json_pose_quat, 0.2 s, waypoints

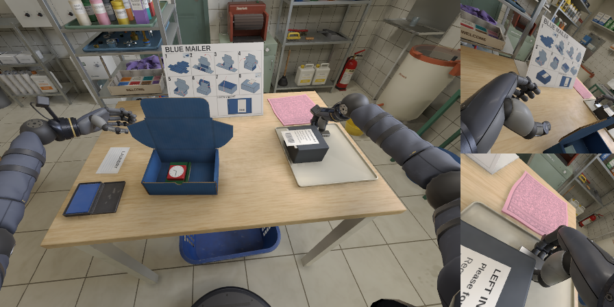R 685 -403 19, 0 0 -100, 100 -4 0, 25, tips 15 24 125, 21 64 126, 4 64 126, -13 63 122, -27 67 109. L 653 295 135, -8 -94 -34, -100 9 0, 56, tips 15 -11 124, 21 -82 126, 4 -82 125, -13 -82 122, -27 -85 109. Base. Camera 129 -6 534, 67 -5 -74, -8 -100 0
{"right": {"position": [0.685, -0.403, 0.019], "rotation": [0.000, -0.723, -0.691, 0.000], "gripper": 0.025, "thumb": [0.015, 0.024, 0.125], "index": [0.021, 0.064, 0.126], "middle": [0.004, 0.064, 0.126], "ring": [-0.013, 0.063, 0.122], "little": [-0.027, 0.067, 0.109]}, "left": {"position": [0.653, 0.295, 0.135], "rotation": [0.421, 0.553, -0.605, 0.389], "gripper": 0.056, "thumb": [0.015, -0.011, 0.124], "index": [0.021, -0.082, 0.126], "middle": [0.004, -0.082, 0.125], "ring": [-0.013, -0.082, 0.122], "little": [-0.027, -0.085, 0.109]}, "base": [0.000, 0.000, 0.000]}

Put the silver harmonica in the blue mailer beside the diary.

{"right": {"rotation": [0.001, -0.723, -0.691, 0.000], "gripper": 0.010, "thumb": [0.015, 0.033, 0.123], "index": [0.021, 0.061, 0.125], "middle": [0.004, 0.062, 0.125], "ring": [-0.013, 0.062, 0.121], "little": [-0.027, 0.060, 0.109]}, "left": {"index": [0.021, -0.083, 0.126], "ring": [-0.013, -0.083, 0.122]}}
